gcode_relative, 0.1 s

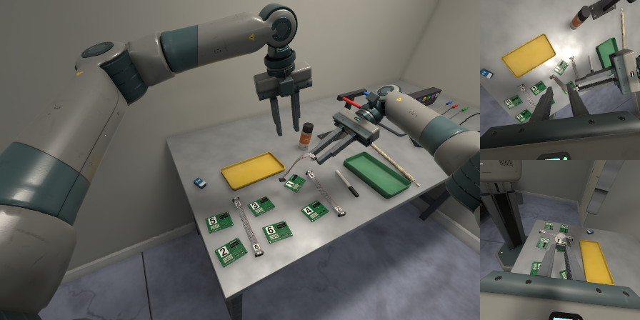R 673 -65 1037, -56 64 -53, 75 67 2, 24. L 666 36 1124, 9 -22 -97, 37 -90 24, 37. Camera 139 24 1458, 72 21 -67, 28 -96 0

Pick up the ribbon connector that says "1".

T1 G91 G1 X1.1 Y0.4 Z3.3 A3.2 B2.2 C-4.0 S0.0
T2 G91 G1 X0.1 Y-17.3 Z-0.9 A0.0 B0.0 C0.0 S28.2
